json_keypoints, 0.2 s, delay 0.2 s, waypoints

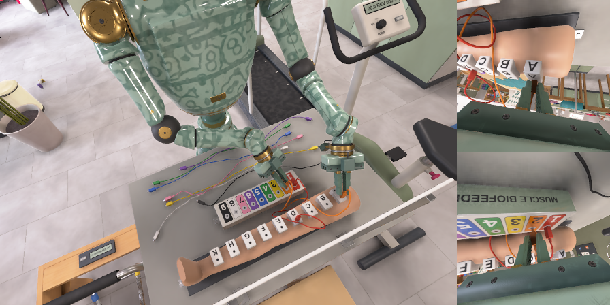R 466 105 79, 71 29 -64, -38 93 0, 11. L 595 228 150, 69 -26 -68, 34 94 -1, 11. Base. Camera 716 -163 825, -52 15 -84, 40 91 -9
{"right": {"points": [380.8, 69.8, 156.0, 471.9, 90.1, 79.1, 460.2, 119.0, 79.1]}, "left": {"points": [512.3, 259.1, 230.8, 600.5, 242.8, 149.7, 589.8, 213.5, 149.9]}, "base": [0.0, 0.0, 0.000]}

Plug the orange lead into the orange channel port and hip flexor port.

{"right": {"points": [382.4, 70.2, 145.3, 471.4, 95.6, 68.1, 463.8, 114.3, 68.2]}, "left": {"points": [515.6, 258.9, 220.4, 598.8, 238.4, 135.7, 591.8, 219.4, 135.8]}, "base": [0.3, 0.2, 0.000]}
